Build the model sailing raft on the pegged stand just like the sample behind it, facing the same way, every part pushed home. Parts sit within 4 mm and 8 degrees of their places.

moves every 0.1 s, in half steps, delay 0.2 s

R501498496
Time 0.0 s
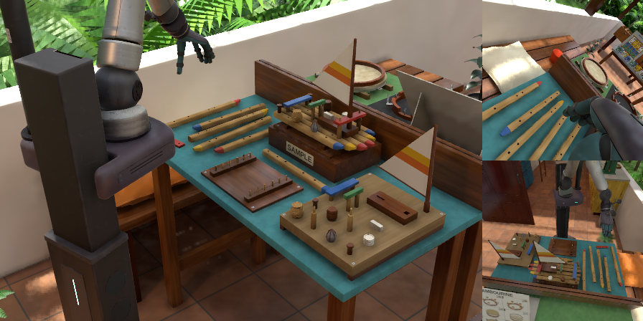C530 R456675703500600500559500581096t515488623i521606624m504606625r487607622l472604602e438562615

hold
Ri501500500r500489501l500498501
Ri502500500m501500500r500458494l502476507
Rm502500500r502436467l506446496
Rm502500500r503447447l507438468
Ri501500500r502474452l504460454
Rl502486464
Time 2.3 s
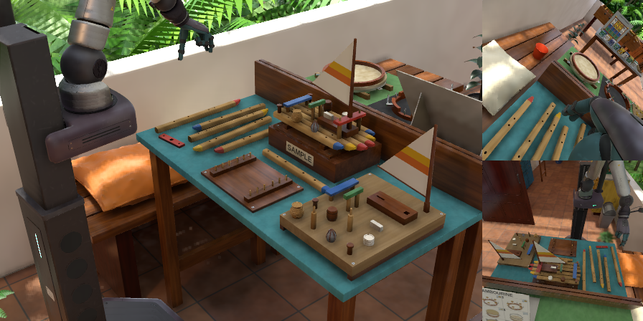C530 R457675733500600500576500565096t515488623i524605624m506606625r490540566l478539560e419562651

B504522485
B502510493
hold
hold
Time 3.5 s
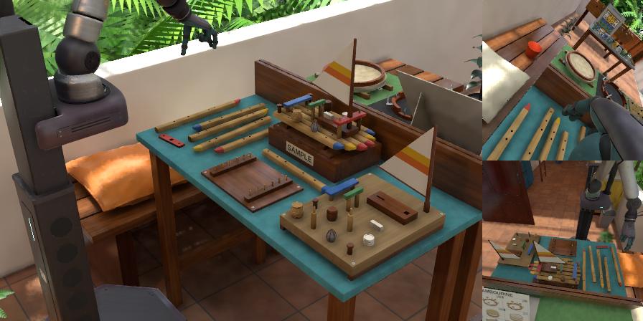C530 R459675741500600500581500559096t515488623i524605624m506606625r490540566l478539560e415562663

R541530442t500514501i500488500m500488500
R552538431501500498500t500512500i500490500m500488500
R555540426t500513500i500489500m500488500
R557540427503500497500t500512500i500489500m500488500e482512534
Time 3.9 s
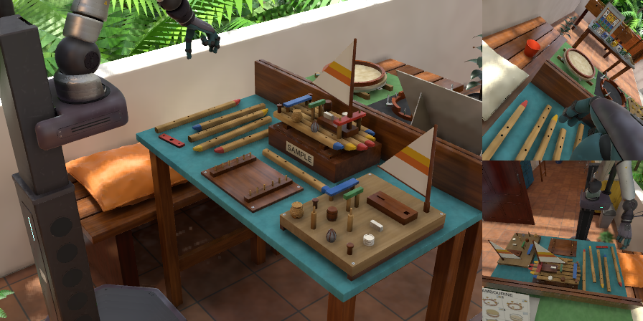C530 R463678737500600500581500559078t515500624i524590626m506594625r490540566l478539559e415562663

R548536434t500511500i500489500m500488500e499510521
R537530443t500510500i500489500m500488500e531508496
R532524452t500509500i500494500m500493500e560506468
R530520457501500498500t500502500i500496500m500495500e568508456
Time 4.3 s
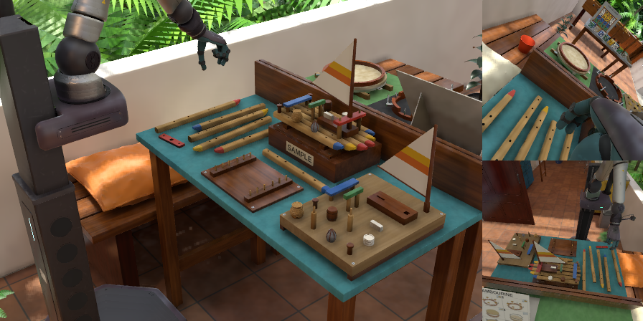C530 R473684726502600501581498559050t515514625i524578626m506580625r490540566l478539559e414564666

R528518461t500503500m500497500
R528518463i500497499
R531520460503500497500t501511497i500494498m500494498r500500498l501501499
R547534438t500502500i500500499m500499500r500500501l501500500
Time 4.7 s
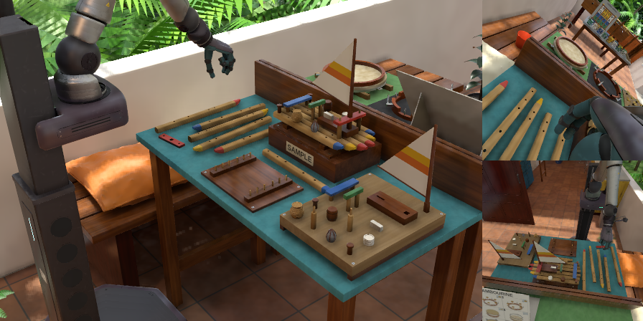C530 R478688719502600501581498559035t515521625i524570626m506571625r490540566l478539559e424565661

R566546415504502495500i500502500r500500501
R581558395506502496500i500503501l500500501
R589564385506500496500e622574358
R595568379506500496500e616592331
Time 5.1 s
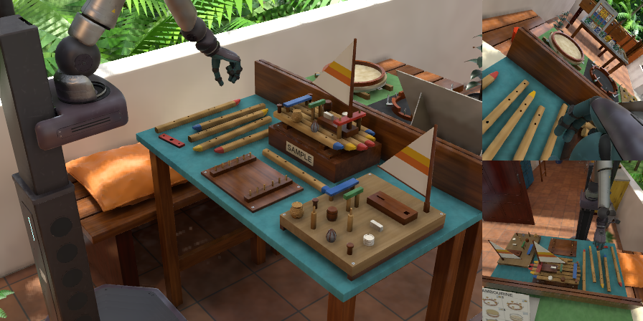C530 R487695708504600502581496559029t515525624i524569625m506569625r490540566l479539559e442571646

R597568375504500495500e601610313
R597568373505502493500e579624303
R597568373505502493500e553634307
R597568373506502494500e528640317
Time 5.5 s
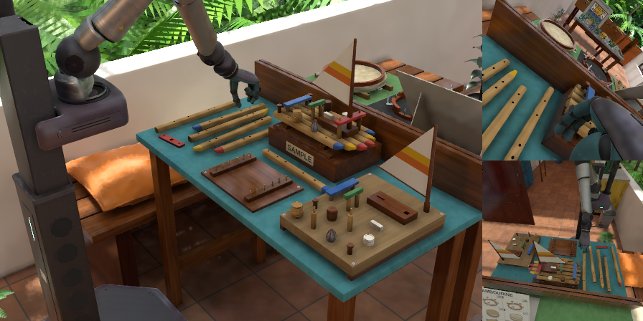C530 R500705692505600504581493559030t515524625i524569625m506569625r490540566l479539560e456582626

R597570375506502494500e509640336
R596570377e495636358
R590568381504500495500e488622390
R579564394e487602421
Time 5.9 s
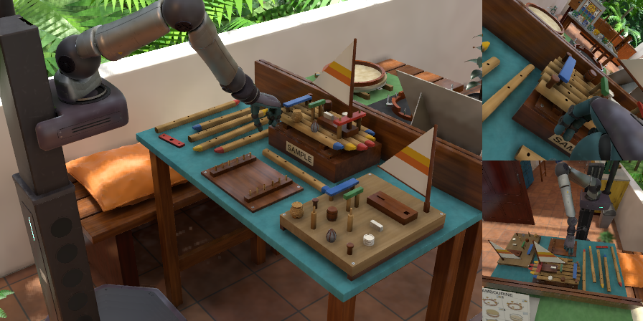C530 R516716671509599506581489558030t515524625i524569625m506569625r490540566l479539560e463603596

R564560414501500496500e492582451
R543552443
R524544468
R509528486
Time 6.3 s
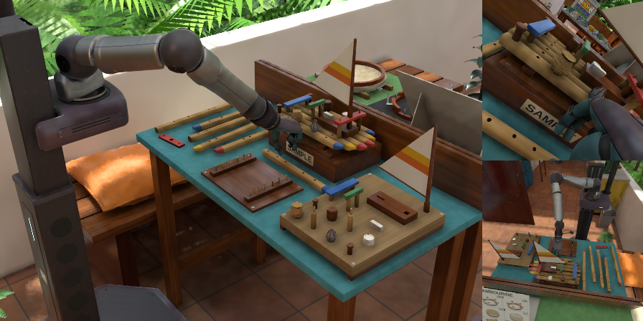C530 R530727654510599508581487558030t515524625i524569625m506569625r490540566l479539560e462621581

hold
hold
hold
hold
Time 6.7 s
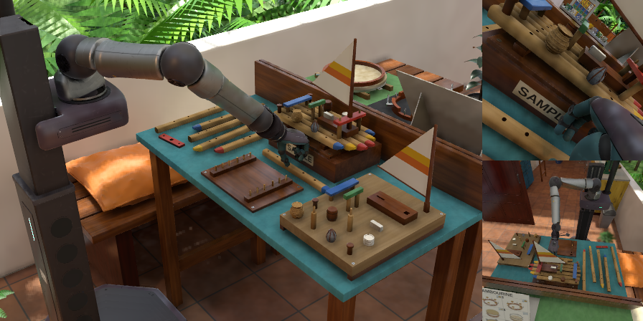C530 R534733650511599508581486558030t515524625i524569625m506569625r490540566l479539560e462627580

hold
hold
R496496501
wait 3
R497506501
R499518502
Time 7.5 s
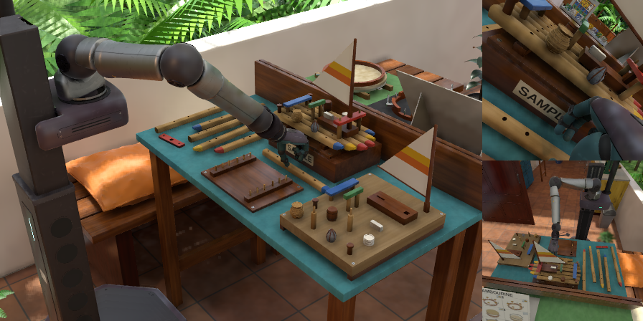C530 R533733650511599508581486558030t515524625i524569625m506569625r490540566l479539560e462627580

R501530503e499546491
R501538503e499554491
R501536503e498548493
R501532503e501538498
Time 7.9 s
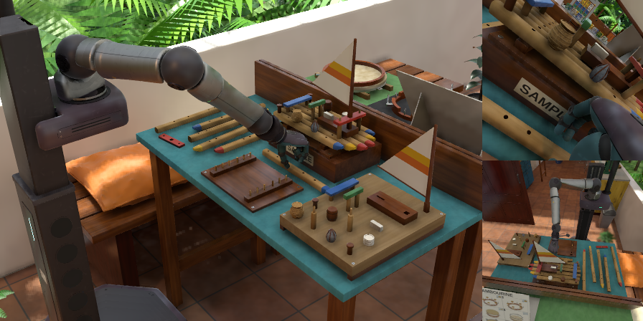C530 R534736650511599508581486558030t515524625i524569625m506569625r490540566l479539560e462630579

R499520502e504524499
Re500510500
hold
hold
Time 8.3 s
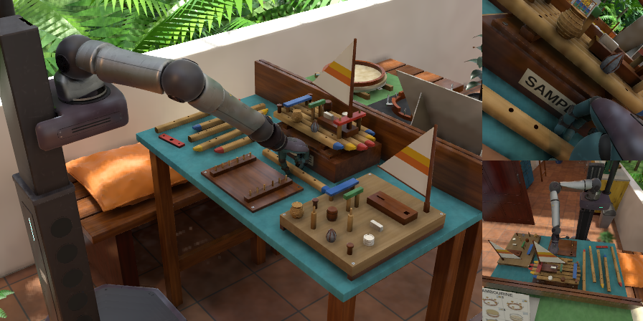C530 R534741650511599508581486558030t515524625i524569625m506569625r490540566l479539560e462637579

hold
hold
Rt500506500i500496500m500495500
hold
Rt500506500i500496500m500495500
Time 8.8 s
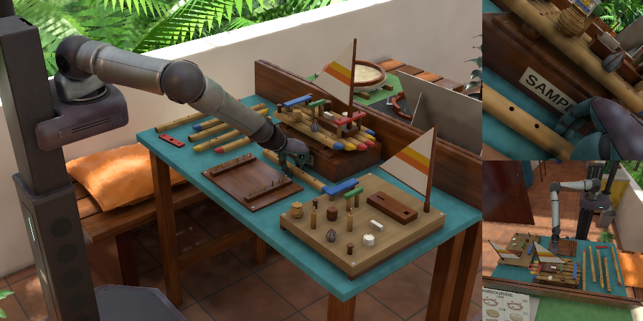C530 R534741650511599508581486558030t515524625i524569625m506569625r490540566l479539560e462637578

Rt500505500i500495500m500501500
Rt500500499
Rt500505498i500498499m500496498r500500499l500500499
Rt501511497i499496499m500493498r500500497l501500497
Rt501516495i499495498m500491497
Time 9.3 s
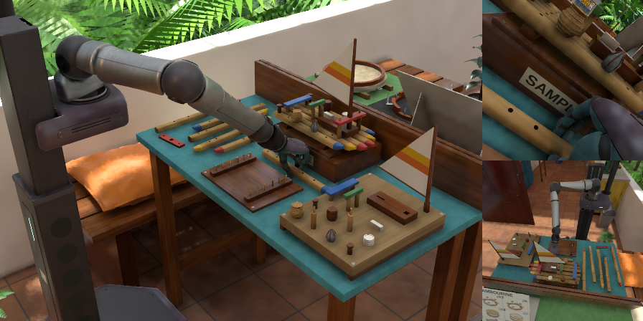C530 R534741650511599508581486558023t515528625i524565626m506567626r490540566l479539560e462637579

R497492501t501515496i499494498m500493498r500500497
R497482501r500500497l501500497
R487466502
R468448500r500500497e481460476
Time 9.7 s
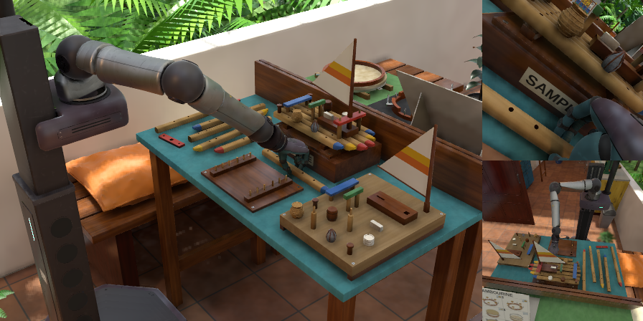C530 R534741650511599508581486558020t515530624i524565625m506565625r490540563l479539557e462637578

R439434498r500500497l500500498e466456458
R410426498e450458442
R397436498500498500500r500501497l500501498e443468438
R401456499e449488446
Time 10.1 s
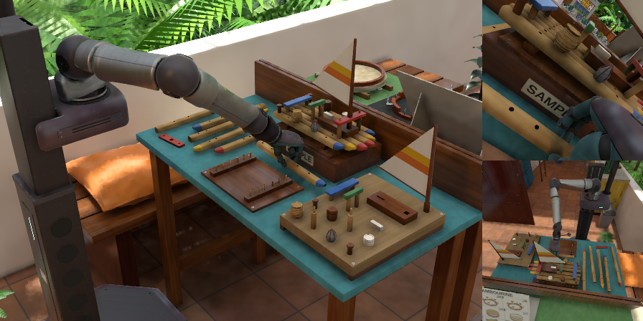C530 R527732650511599508581486557020t515530624i524565625m506565625r490540559l479539554e457630573

R426482500e461506459
R455506501r500501498l500501499
R478516501
R492514499
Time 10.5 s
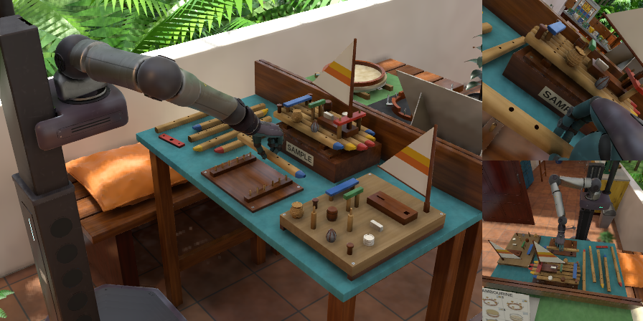C530 R514727650511599508580486558020t515530624i524565625m506565625r490541558l479540552e451629566

Rr499501499l500501499
hold
hold
R497498501
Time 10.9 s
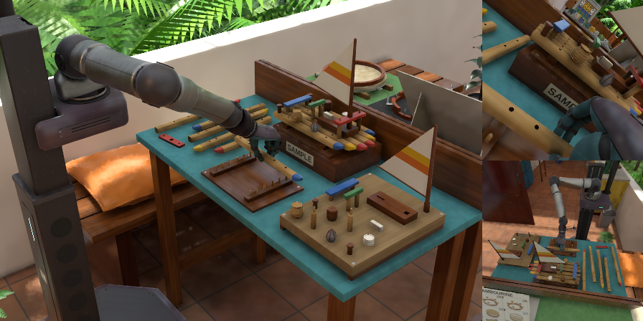C530 R513729650511599508580486558020t515530624i524565625m506565625r490542556l478542551e449632564

hold
R499500504496500499500
R501504504492500497500
R501506504
R501506503
R499506502
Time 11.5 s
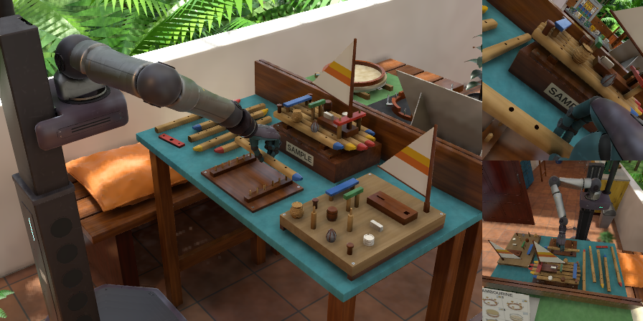C530 R513730650511599506580487558020t515530624i524565625m506565625r490542556l478542551e450632565

R497508501
R497510501
R498512499
hold
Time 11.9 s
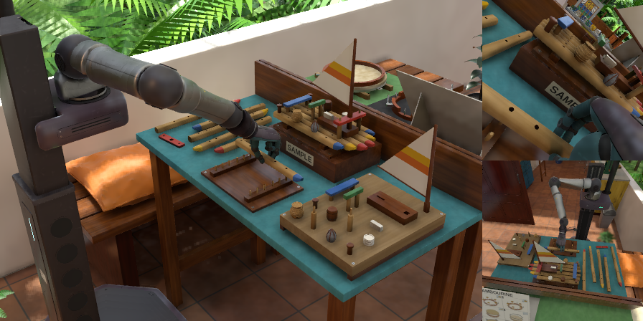C530 R513731650512599505580488559020t515530624i524565625m506565625r490542556l478542551e451634565

hold
hold
hold
R497506501
R497514501
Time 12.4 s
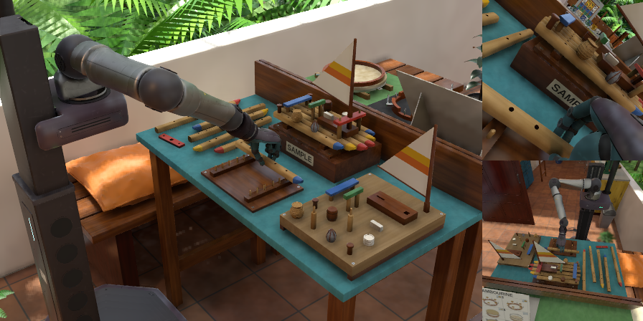C530 R513733650512599505580488559020t515530624i524565625m506565625r490542556l478542551e451636565

R497520501
R498520499
R498514499
hold
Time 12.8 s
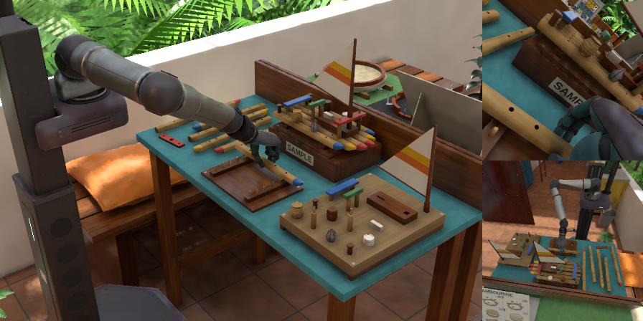C530 R513735650512599505580488559020t515530624i524565625m506565625r490542556l478542551e451638565

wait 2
R497504501t501507499i500497500m500496499
R497502501t500500501i500500501m500499500
R497500501t500498500i500502500m500502500
Rt500496500i500504500m500504500
Rt500496499i500505499m500505499
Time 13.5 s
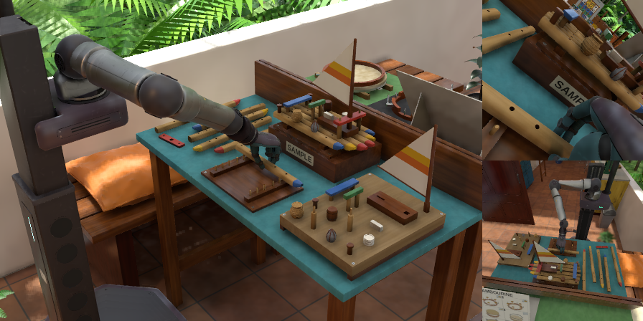C530 R513736650512599505580487559021t515529625i524565626m506565625r490542556l478542551e451639565

R498496499i500503500m500504500
R498486499t500497500r500498503l500499501
R497474501500502500500r500498506l501498505
R490454511500508500500i500501500r500499505l500498504
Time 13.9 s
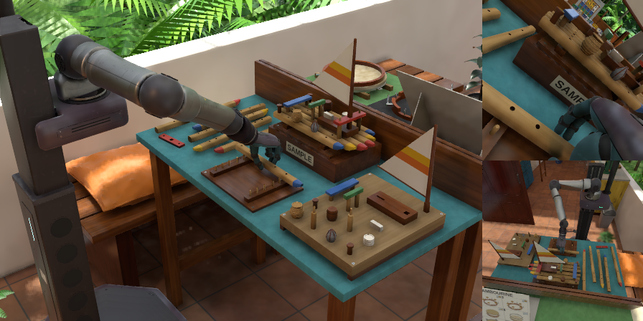C530 R513736650512599505580488559030t515525624i524570625m506570625r490542556l478542551e451639565

R479440522500516500500t500499500r500500503l501498504
R464448549500536500500r500500502l501499504
R450464571500558500500l501500504e525574530
R444482593502574501500r500500502
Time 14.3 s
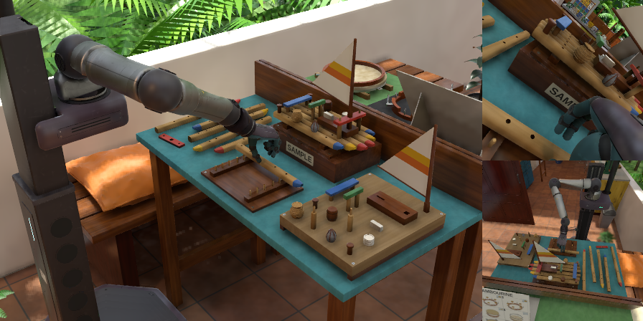C530 R511728653512599504585488551032t515523624i524571625m506570625r490541562l478539556e450637565

R452490602503582499500r500500502
R462496608501586498500r500500502e591590651
R471498613501588498500r500500502e602548688
R483500615501588498500r500500502e599504719
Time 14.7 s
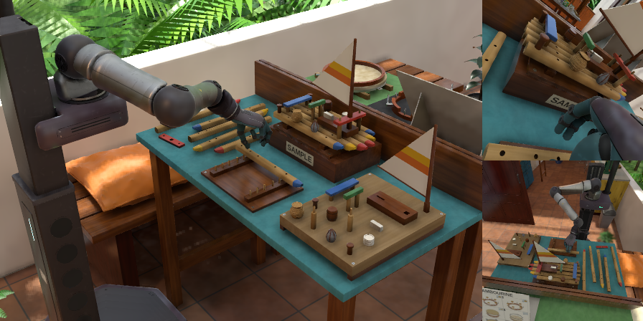C530 R504726667512599501598488517033t515523624i524571625m506570625r490540564l479539559e456649572

R495498617499588496500e583476730
R508498617499588496500e558464734
R516496618499586496500e531460731
R525496617499584497500e506458725
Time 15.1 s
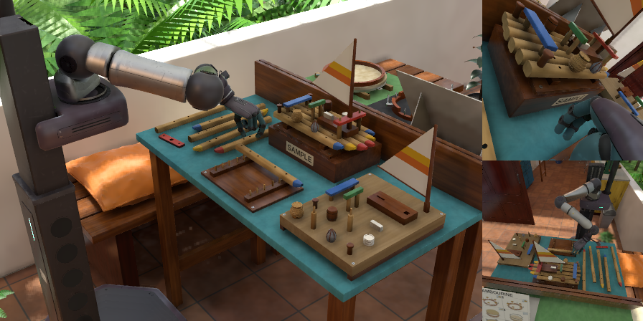C530 R502726685512599495594487469033t515523624i524571625m506570625r490540566l479539559e472654604

R531498612501580496500e484476709
R529512599501564498500e469506673
R523530580501544498500
R514538550501524498500
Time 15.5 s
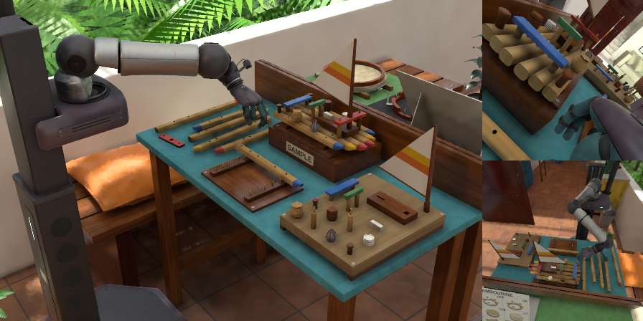C530 R507727703510599490569486429033t515523624i524571625m506570625r490540566l479539559e475648640

R508536524
hold
hold
R501504498
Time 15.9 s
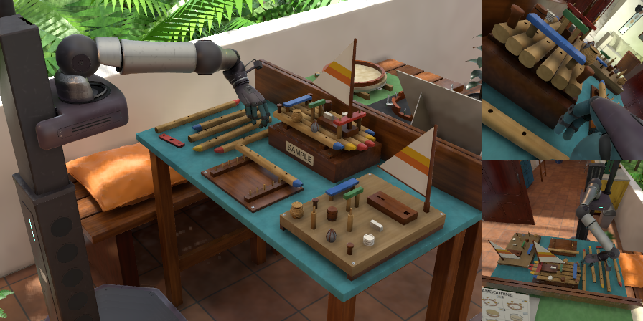C530 R509733712509599488558485420033t515523624i524571625m506570625r490540566l479539559e470653658

hold
hold
hold
hold
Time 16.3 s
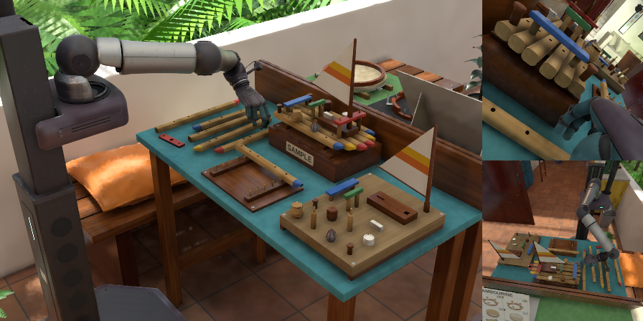C530 R509733712509599488558485420033t515523624i524571625m506570625r490540566l479539559e470653658

hold
R499498496
R500498494
hold
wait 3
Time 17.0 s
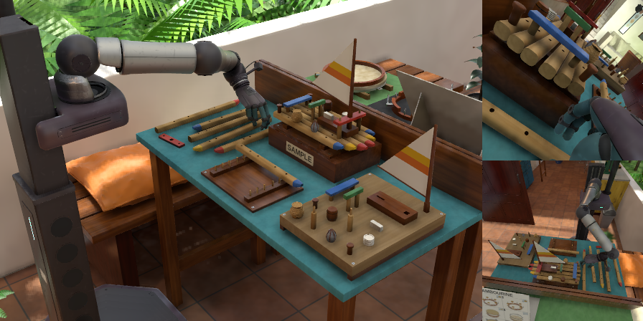C530 R510733711509599488558485420033t515523624i524571625m506570625r490540566l479539559e470653658

R503508499
R503518499
R505530498501502503500
R503538497
R504536495
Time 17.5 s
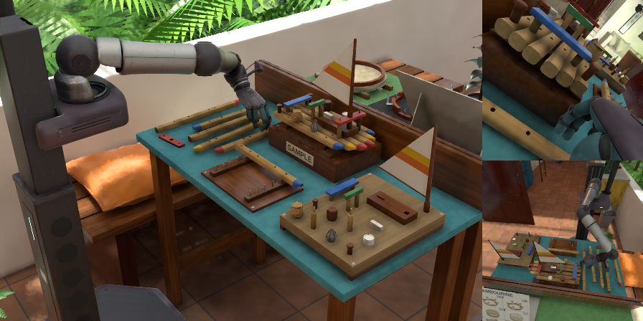C530 R510736711509599488558486420033t515523624i524571625m506570625r490540566l479539559e469654659

R501530496500500500500e492524506
R501520496
hold
R499502497
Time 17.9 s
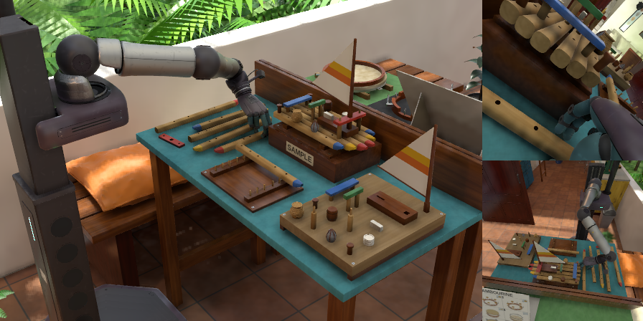C530 R511741711508599489558486419033t515523624i524571625m506570625r490540566l479539559e468657660

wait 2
Rt500505500i500496500m500495500
hold
Ri500496500m500495500
Rt500504500i500496500m500500499
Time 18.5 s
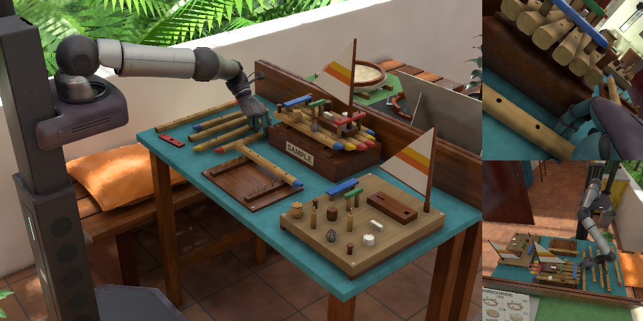C530 R511742711508599489558486420031t515524624i524570625m506570625r490540566l479539559e468658660

Rt500504500i500496500m500501500
Rt500504500i500496500
Rt500502499i500499500m500498500
Rt500507498i499497499m500496499r500500498l500500499
